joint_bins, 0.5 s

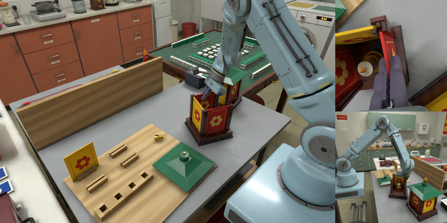R joints 2 44 -29 114 52 64 16, 529 -97 143, 20 46 -86, 92 -40 0, 2. Torso joints 583. Base. Camera 32 543 665, 60 -53 -60, -67 -74 -2

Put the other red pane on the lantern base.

128 128 128 128 128 128 128 71 128 128 128 128
